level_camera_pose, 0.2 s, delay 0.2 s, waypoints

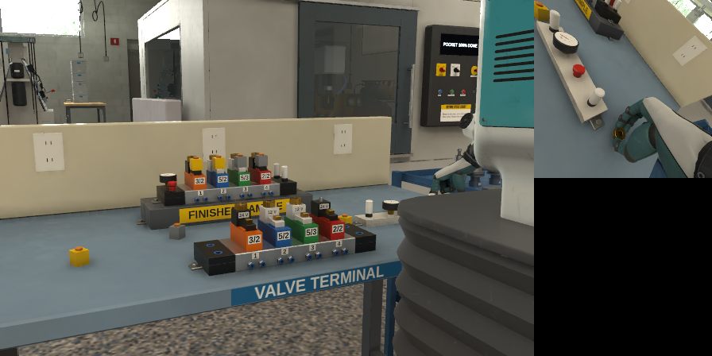R 498 307 1316, 0 100 1, -80 0 60, 16, tips 16 30 124, 24 61 125, 5 61 125, -9 40 60, -21 39 54. Base. Camera 323, 0 17 99, 100 0 0
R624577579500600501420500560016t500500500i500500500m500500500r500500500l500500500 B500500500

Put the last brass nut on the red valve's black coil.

R621568577500600501420500560001t501519494i498490497m500490496r499502496l500501499
